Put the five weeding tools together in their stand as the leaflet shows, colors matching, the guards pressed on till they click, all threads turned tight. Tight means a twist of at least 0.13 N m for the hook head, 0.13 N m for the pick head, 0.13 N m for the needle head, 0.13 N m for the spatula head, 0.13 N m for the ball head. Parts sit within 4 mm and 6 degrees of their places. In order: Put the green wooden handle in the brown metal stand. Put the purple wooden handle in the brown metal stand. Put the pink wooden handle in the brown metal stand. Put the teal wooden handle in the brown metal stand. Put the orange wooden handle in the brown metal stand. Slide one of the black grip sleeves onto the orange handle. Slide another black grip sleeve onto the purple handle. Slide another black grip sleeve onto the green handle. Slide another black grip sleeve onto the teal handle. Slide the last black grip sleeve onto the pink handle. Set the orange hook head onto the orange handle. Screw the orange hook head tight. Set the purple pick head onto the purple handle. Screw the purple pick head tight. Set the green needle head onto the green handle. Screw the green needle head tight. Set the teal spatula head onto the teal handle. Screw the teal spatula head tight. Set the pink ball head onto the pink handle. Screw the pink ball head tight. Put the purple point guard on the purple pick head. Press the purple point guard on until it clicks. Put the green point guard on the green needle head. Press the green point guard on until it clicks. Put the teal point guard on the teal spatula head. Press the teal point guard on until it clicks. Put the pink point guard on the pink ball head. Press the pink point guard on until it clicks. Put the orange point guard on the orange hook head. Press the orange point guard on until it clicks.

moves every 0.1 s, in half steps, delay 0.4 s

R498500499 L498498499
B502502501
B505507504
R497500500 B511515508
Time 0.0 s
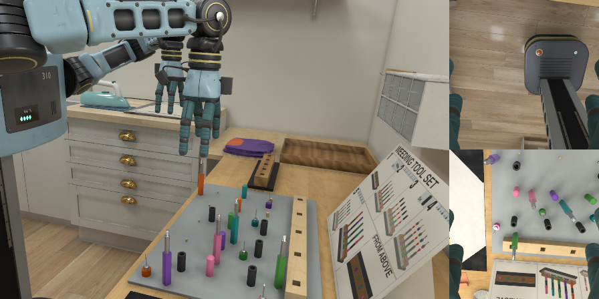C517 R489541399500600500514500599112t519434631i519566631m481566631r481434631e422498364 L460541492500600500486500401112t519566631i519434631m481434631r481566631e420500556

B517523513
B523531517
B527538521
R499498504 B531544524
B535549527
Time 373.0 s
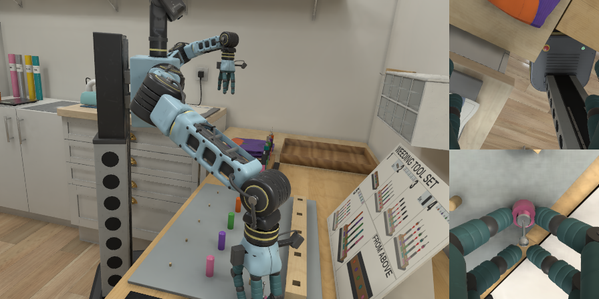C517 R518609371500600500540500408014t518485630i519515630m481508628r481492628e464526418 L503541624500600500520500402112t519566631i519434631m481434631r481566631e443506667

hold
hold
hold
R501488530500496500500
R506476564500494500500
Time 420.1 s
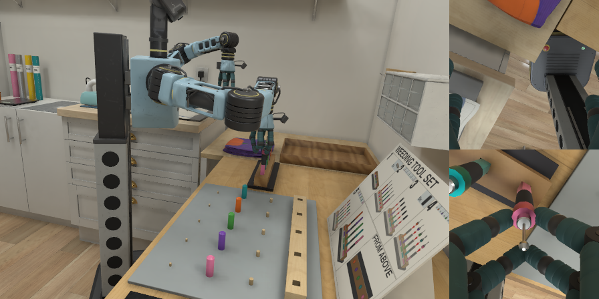C517 R535580518500600500525500403012t517486630i519514630m481506627r481496628e512533446 L503541624500600500520500402112t519566631i519434631m481434631r481566631e443507667

R498498499t501509497i500485494m500491495r500509495
R498496499t500499500i500499500m500501500r500501500
Rt500498500i500502500m500502500r500498500
Rt500496500i500504500m500504500r500496500
Rt501493500i500507499m500509501r500488501
Rt501493500i500507499m500511502r500487502
Rt501497500i500504500m500510502r500488502
Rt501499501m500507502r500492502
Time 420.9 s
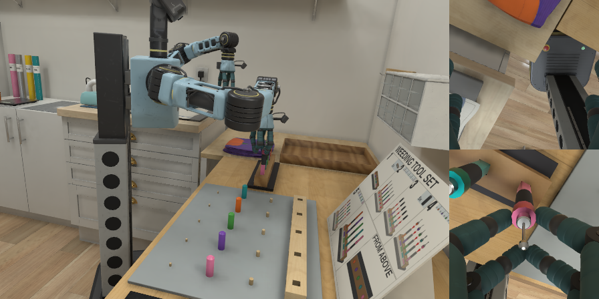C517 R535580518500600500523500403016t517484630i519516631m481508628r481494628e512533446 L503541624500600500520500402112t519566631i519434631m481434631r481566631e443507667

hold
Rm500503501
R498494499t500501500m500500501r500500501
R498468499i500499500m500501500
R498436496
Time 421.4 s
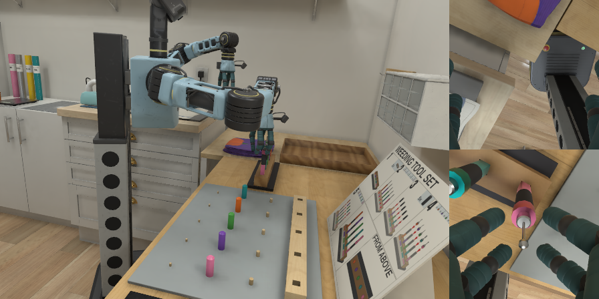C517 R535580518500600500523500403030t518477631i519523631m481520630r481480630e512533446 L503541624500600500520500402112t519566631i519434631m481434631r481566631e443507667

R497400483e499458494
R496384460
R495406418
R493446379500498500500
R488488349
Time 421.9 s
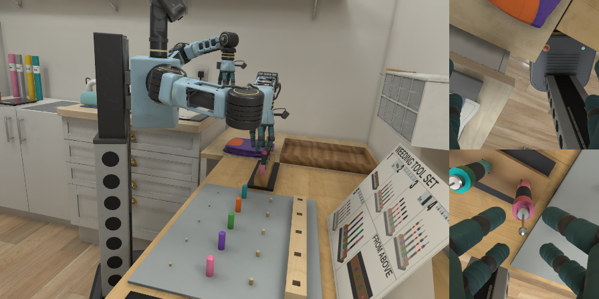C517 R535574518500600500523500403029t519477631i519522631m481522631r481478631e512532446 L503541624500600500520500402112t519566631i519434631m481434631r481566631e443507667

R482514337
R475530334499498502500
R468538336
R460546340497498500500
R455550344497498500500e342482453
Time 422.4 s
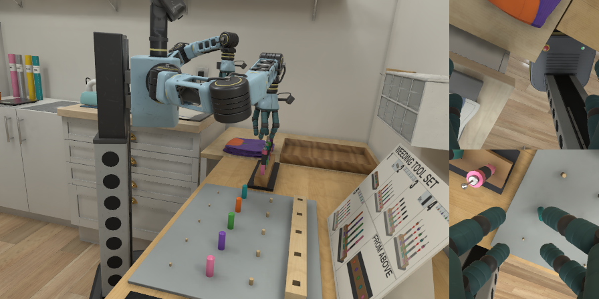C517 R535561499500600501523501403029t519477631i519522631m481523631r481478632e503526435 L503541624500600500520500402112t519566631i519434631m481434631r481566631e443506667

R447554348e340482469
R442556352
R435560354498498499500
R430562358
R423566363498496499500r500499500
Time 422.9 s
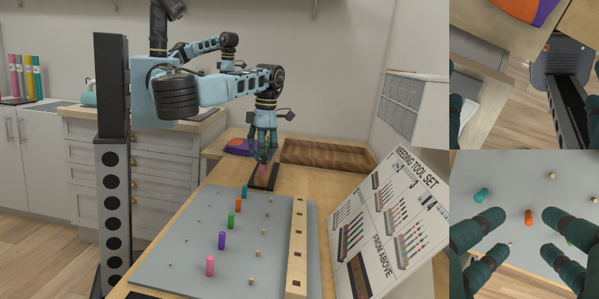C517 R528570468500600501525501403029t519477631i519522631m481523631r481478632e473523419 L503541624500600500520500402112t519566631i519434631m481434631r481566631e443506667

R420568368e388484525
R416570373
R416570380
R422564399499498502500
R434554418
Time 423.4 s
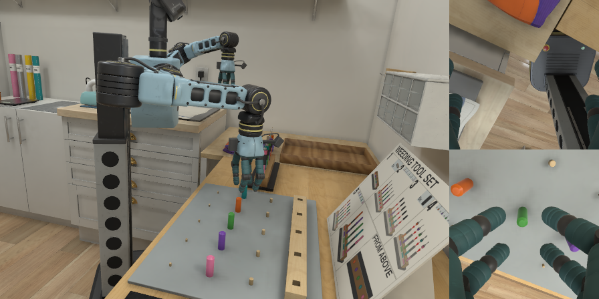C517 R516582440500600501526501403029t519477631i519522631m481523631r481478632e445519419 L503541624500600500520500402112t519566631i519434631m481434631r481566631e443507667

R452536443
R469522465
hold
R492504494
hold
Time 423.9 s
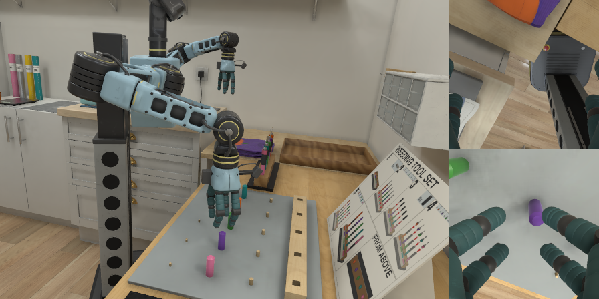C517 R501595419500600501528501404029t519477631i519522631m481523631r481478632e429517424 L503541624500600500520500402112t519566631i519434631m481434631r481566631e443506667

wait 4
R499498502
hold
hold
R499506502
R500516500
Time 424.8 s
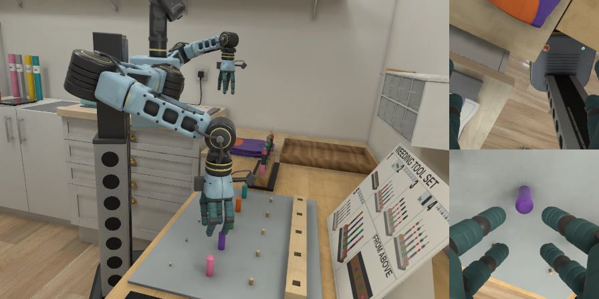C517 R499597416500600500528500404029t519477631i519522631m481523631r481478632e427516425 L503541624500600500520500402112t519566631i519434631m481434631r481566631e443506667

R500528500e506510495
R500534500t500505500i500496500m500496500r500506499
R499530502
R499522502t500505500i500496501m500496501r500506500
R497512500t500505500i500496500m500496500r500505500
Rt500504500i500495500m500495500
Rt500502499i500497499m500497499r500503499
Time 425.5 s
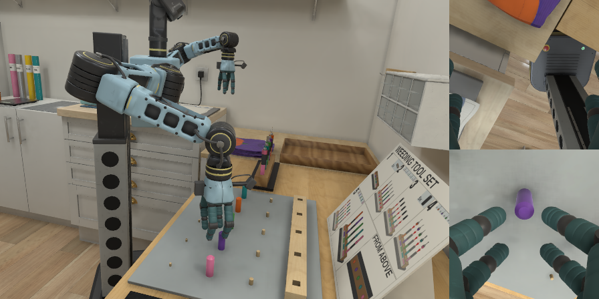C517 R499600416500600500528500404027t519479631i519522631m481522631r481479631e428517424 L503541624500600500520500402112t519566631i519434631m481434631r481566631e443506667

Rt500505498i500492497m500492497r500508497
R500496500t500509496i500487495m500488495r500513495
R500490500t500510496i500485494m500487495r500514494
R500478500i500485494r500509496
R499468502t500507498i500488496m500496499r500504499
